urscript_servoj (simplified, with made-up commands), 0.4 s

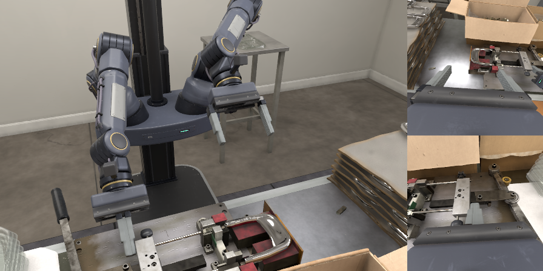R joints -18 60 -42 61 66 14 124, 805 -236 81, 84 0 -54, 0 -100 0, 0. L joints -13 38 18 75 104 -42 62, 691 61 221, 81 0 -59, 0 -100 0, 110. Torso joints 387. Camera 1262 -242 622, -80 28 -53, 33 94 0
right: servoj([-0.3132, 1.0412, -0.7270, 1.0683, 1.1587, 0.2401, 2.1651])
right: rq_move(255)
left: servoj([-0.2344, 0.6643, 0.3173, 1.3176, 1.8211, -0.7391, 1.0810])
left: rq_move(0)
set_torso([0.387])

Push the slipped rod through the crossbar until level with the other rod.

right: servoj([-0.3952, 0.9304, -0.7845, 1.1795, 1.1205, 0.2680, 2.1862])
right: rq_move(162)
left: servoj([-0.2348, 0.6636, 0.3171, 1.3189, 1.8205, -0.7389, 1.0822])
